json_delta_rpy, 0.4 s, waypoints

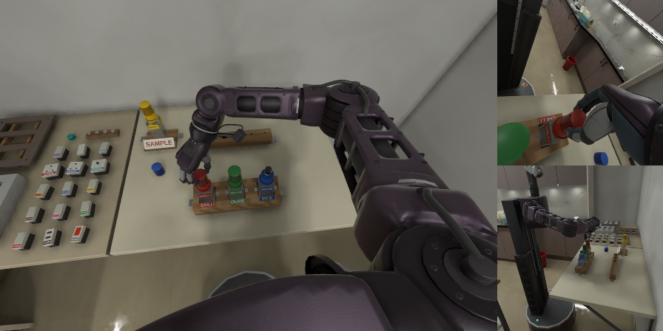R 419 7 170, 0 0 -100, -50 86 0, 27, tips 13 18 105, 20 57 106, 4 58 105, -9 36 47, -18 35 43. Base. Head -19 58. Camera 117 -24 656, 51 -17 -84, -32 -95 0

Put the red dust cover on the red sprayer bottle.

{"arm": {"position": {"x": 0.4, "y": -0.9, "z": -5.2}, "rotation": {"roll": 0.2, "pitch": 0.0, "yaw": 0.4}, "grip": 0.39, "thumb": {"thumb_x": 0.0, "thumb_y": -3.4, "thumb_z": 0.1}, "index": {"index_x": 0.3, "index_y": 3.2, "index_z": 0.0}, "middle": {"middle_x": 0.0, "middle_y": 3.2, "middle_z": -0.1}, "ring": {"ring_x": -0.2, "ring_y": 0.2, "ring_z": -0.1}, "little": {"little_x": 0.3, "little_y": 0.0, "little_z": -0.1}}, "head": {"pan": 0.1, "tilt": 0.0}}
